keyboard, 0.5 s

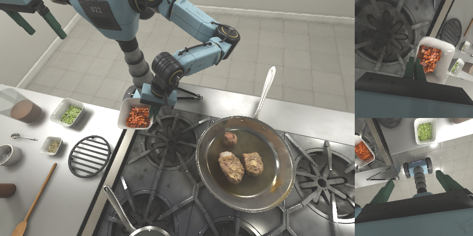R -430 297 451, 0 100 0, -96 0 27, 110. L -136 526 270, -40 90 -20, -92 -39 6, 4. Camera 666, -7 90 43, 100 8 0

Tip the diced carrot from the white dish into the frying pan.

L> d116 r3 s27 q4 x4
